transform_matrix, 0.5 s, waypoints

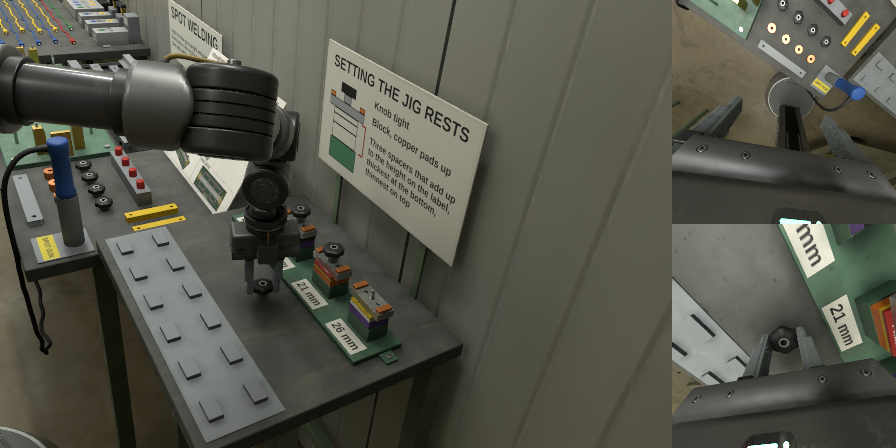R 474 -462 33, 0 0 -100, 78 -63 0, 35. L 353 160 349, 0 0 -100, 0 -100 0, 110. Base. Camera -126 -1008 683, 70 48 -53, 61 -79 10
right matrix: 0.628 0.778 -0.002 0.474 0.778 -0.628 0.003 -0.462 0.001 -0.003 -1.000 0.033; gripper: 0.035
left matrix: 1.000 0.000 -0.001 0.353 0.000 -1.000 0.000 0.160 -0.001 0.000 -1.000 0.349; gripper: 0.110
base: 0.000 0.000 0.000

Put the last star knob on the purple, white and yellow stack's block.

right matrix: -0.084 0.996 -0.002 0.485 0.996 0.084 0.004 -0.491 0.004 -0.002 -1.000 0.083; gripper: 0.023
left matrix: 1.000 0.000 0.000 0.352 0.000 -1.000 0.000 0.160 0.000 0.000 -1.000 0.349
base: 0.000 0.000 0.001
